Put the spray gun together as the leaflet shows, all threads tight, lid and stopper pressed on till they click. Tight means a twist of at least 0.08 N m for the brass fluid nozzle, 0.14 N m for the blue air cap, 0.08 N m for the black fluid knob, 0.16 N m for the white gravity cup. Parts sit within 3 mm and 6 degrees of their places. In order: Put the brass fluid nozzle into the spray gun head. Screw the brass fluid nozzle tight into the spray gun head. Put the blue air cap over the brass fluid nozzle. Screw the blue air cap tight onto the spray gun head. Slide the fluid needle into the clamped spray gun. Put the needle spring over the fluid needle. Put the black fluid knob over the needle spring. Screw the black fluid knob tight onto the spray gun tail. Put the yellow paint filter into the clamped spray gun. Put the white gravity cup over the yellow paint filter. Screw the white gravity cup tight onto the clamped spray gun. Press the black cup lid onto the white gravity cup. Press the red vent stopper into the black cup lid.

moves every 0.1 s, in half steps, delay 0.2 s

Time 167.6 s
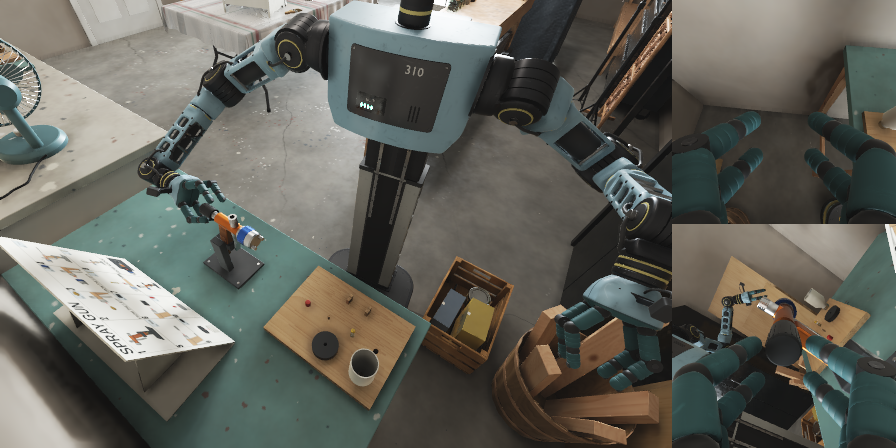C549 R431643385581500442468584455034t518475631i519525631m481525631r481475631e431604465 L598618287465571439413500550039t519528631i519473631m481473631r481527631e651603385

Rt500504499i500493498m500493498r500506499
Rt500507497i500487495m500490495r500510496
Rt500511494i500480491m500484492r500515492
R501498503505500497500
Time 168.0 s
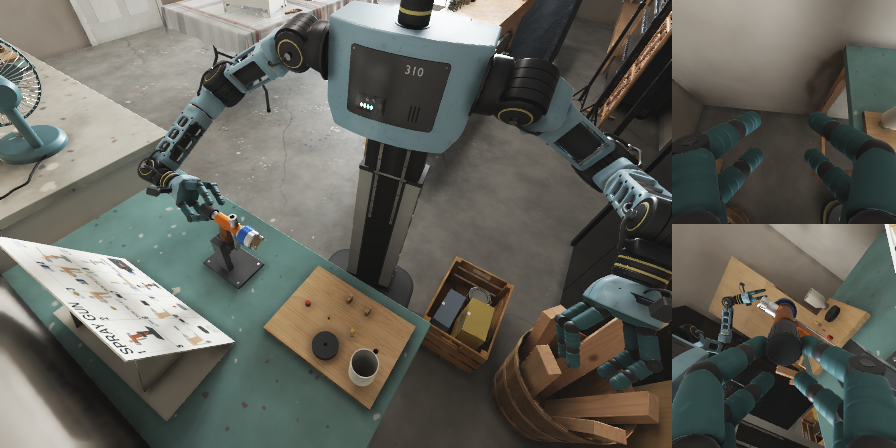C549 R431643385581500442468584456023t518480631i519520631m481514630r481485630e431604465 L598618287465571439413500550039t519528631i519473631m481473631r481527631e651603385

R503492505536500474500t500513496i500479492m500489496r500511496
R502484507572500448500m500493498r500507498
R502478507599500430500
R501476503608500424500
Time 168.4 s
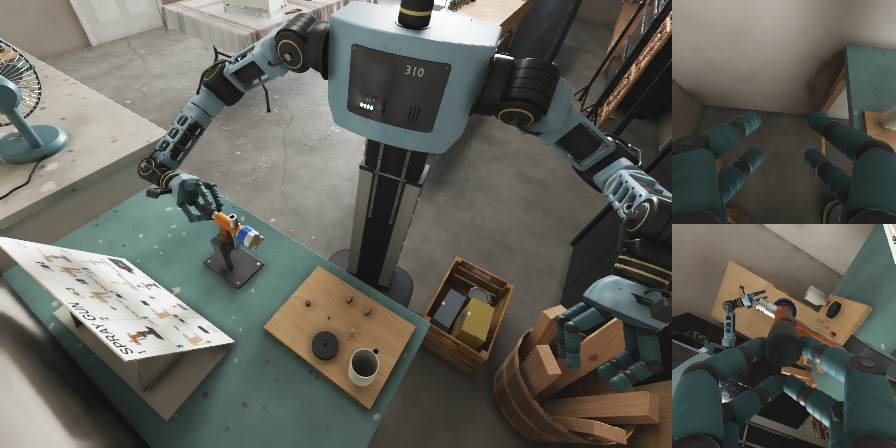C549 R431642385581500442485597480021t518481630i519519631m481505627r481493627e429602466 L598618287465571439413500550039t519528631i519473631m481473631r481527631e651603385

R498478499611500421500
R495480496611500421500
R494480494611500421500
R492484491611500421500
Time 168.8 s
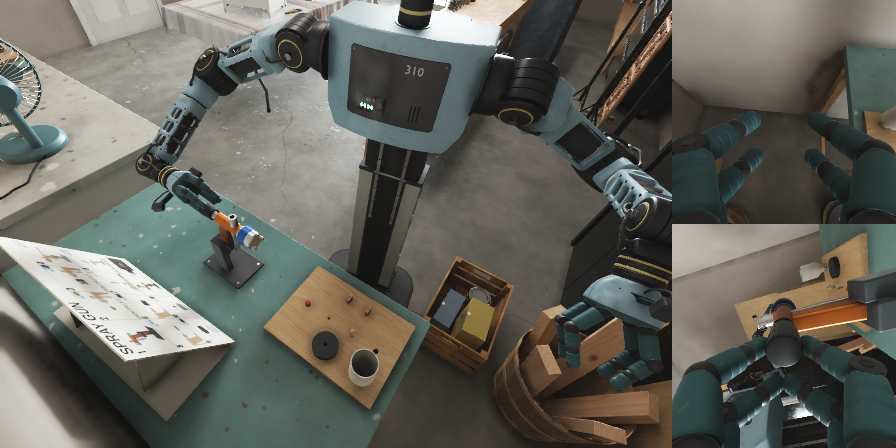C549 R431638385581500442531584544021t518481631i519519631m481505627r481493627e426595466 L598618287465571439413500550039t519528631i519473631m481473631r481527631e651603385

R489486488611500421500
R488490485611500421500
R489496484611500421500
R489500484611500421500
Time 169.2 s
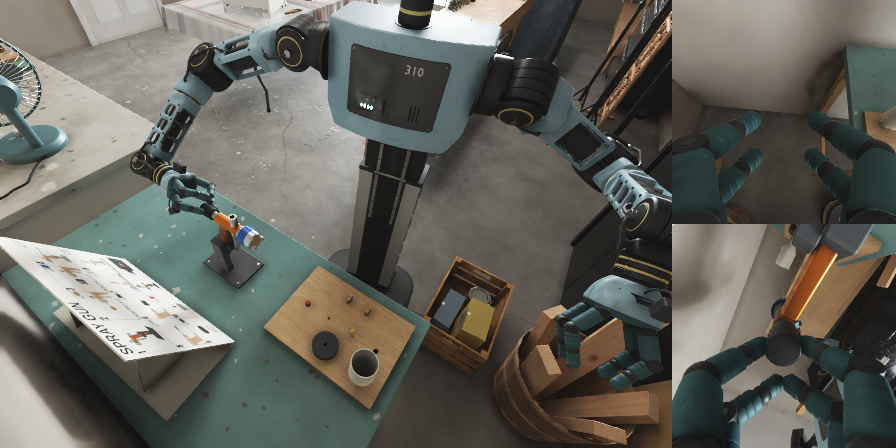C549 R429636382581500442556528578021t518481631i519519631m481505627r481493627e424593464 L598618287465571439413500550039t519528631i519473631m481473631r481527631e651603385

R488504485611500421500
R490508486611498421500
R491512489611498421500
R492516491611500421500
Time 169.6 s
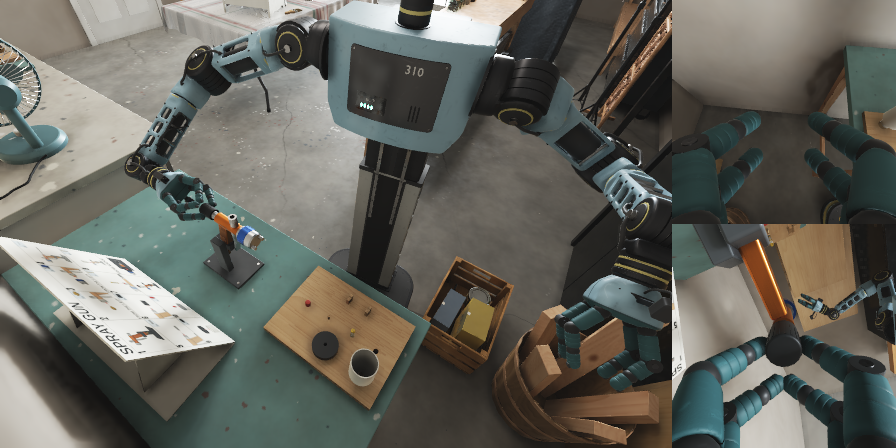C549 R427637379581500442549448570021t518481631i519519631m481505627r481493627e423594460 L598618287465571439413500550039t519528631i519473631m481473631r481527631e651603385

R496518494610500423500
R499520497610500423500
R502520501611498421500
R503520505611498421500
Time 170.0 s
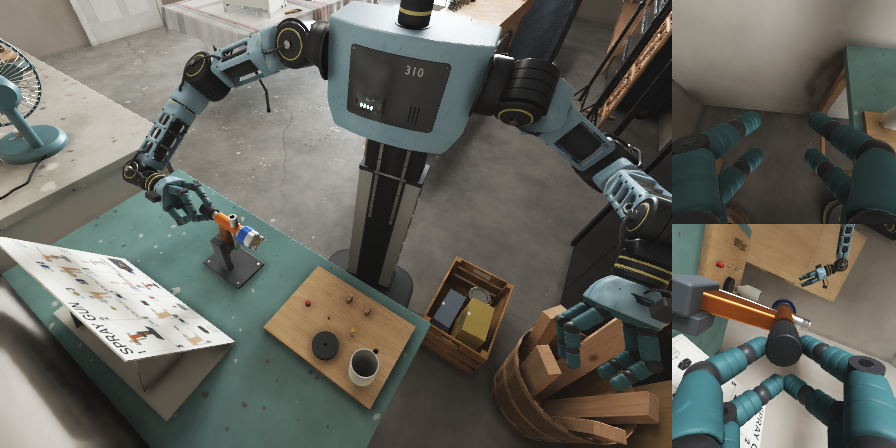C549 R426640377581500442511402516021t518481631i519519631m481505627r481493627e423596456 L598618287465571439413500550039t519528631i519473631m481473631r481527631e651603386

R506520508611500421500
R509518511611500421500
R509514516611500421500
R511512516611498421500
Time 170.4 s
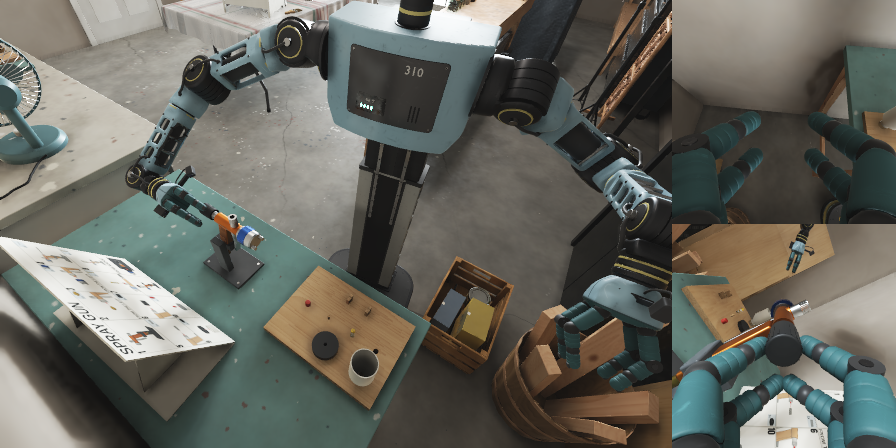C549 R426643378581499441465419453021t518481631i519519631m481505627r481493627e423597454 L598618287465571439413500550039t519528631i519473631m481473631r481527631e651603386

R513506519611498421500
R515502520611498421500
R514498522611500421500
R513494519604500427500
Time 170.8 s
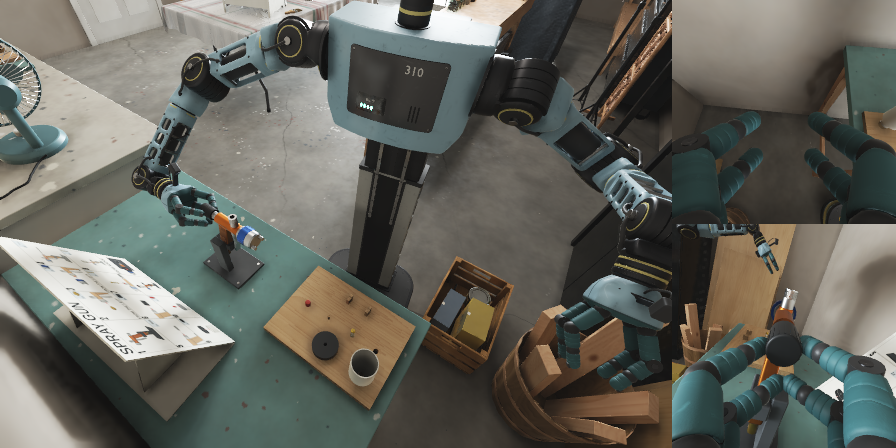C549 R428645381581500441442489419021t518481631i519519631m481505627r481493627e422595455 L598618287465571439413500550039t519528631i519473631m481473631r481527631e651603386

R510494514572500448500
R506496508537498472500
R503498505511498491500
R501498503
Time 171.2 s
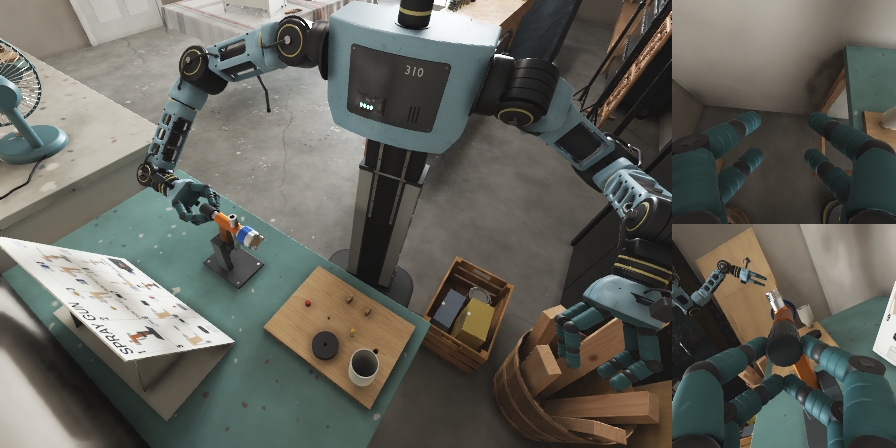C549 R430645383581500441448546428021t518482631i519519631m481505627r481493627e422592457 L598618287465571439413500550039t519528631i519473631m481473631r481527631e651603385

hold
Rt501510497i499484494m500495498r500505498
Rt500503499i500494498m500498499r500502499
Rt500499500i500501500m500501500r500499500
Rt500497500i500503500m500503500r500497500
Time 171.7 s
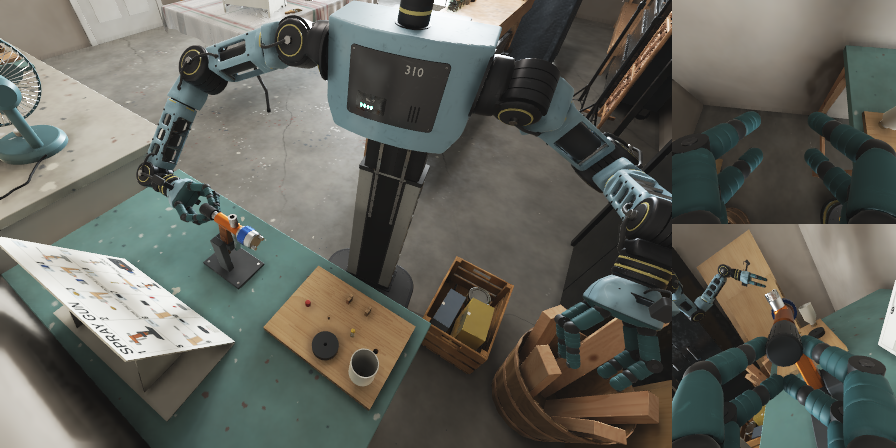C549 R430645383581500442449548429022t518481631i519519631m481506627r481493627e422592457 L598618287465571439413500550039t519528631i519473631m481473631r481527631e651603385

Rt500495500i500505500m500505500r500495500
Rt500491500i500507499m500514502r500487502
Rt500495500i500505499m500515503r500486503
Rt500498500i500502500m500513503r500488503
R500500500494500504500m500509502r500492502
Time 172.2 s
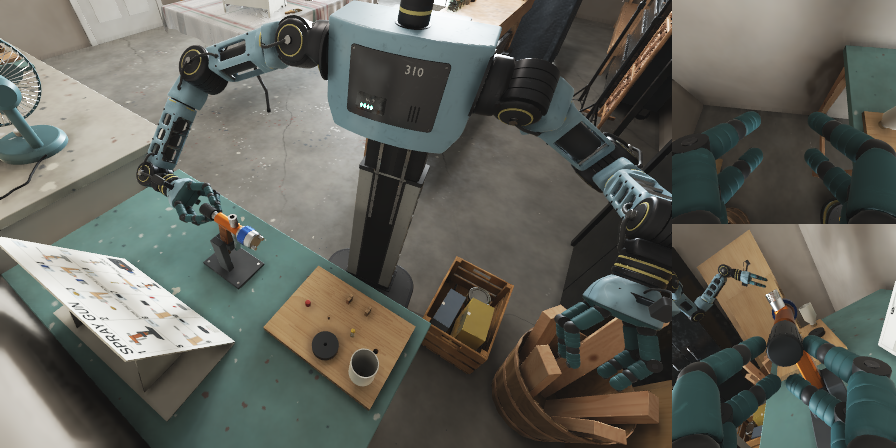C549 R430645383581500442449547428037t518473631i519526631m481517629r481483629e422592457 L598618287465571439413500550039t519528631i519473631m481473631r481527631e651603385

R497502497464500526500i500499500
R493504489426502551500m500503501r500497501
R490502486401502570500e503514486
R489498484392500578500
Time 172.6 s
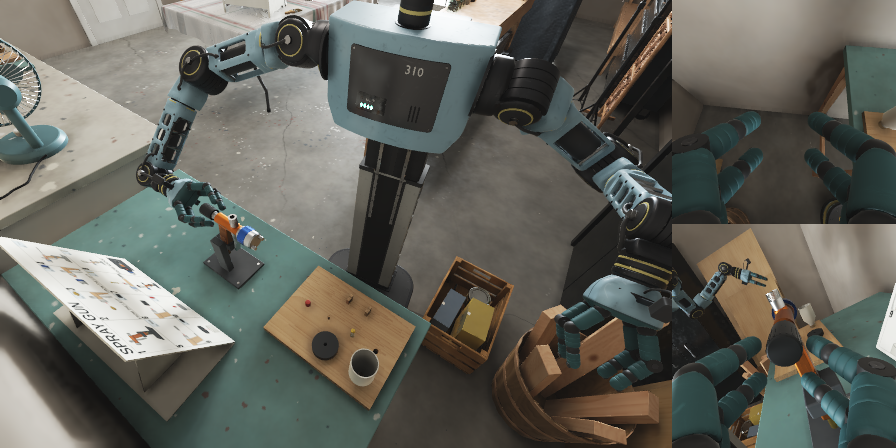C549 R429645383581500442445534424037t518474631i519526631m481525631r481476631e422593456 L598618287465571439413500550039t519528631i519473631m481473631r481527631e651603385

R491494484389500579500
R491490484389500579500
R491486489389500579500
R492482491389500579500
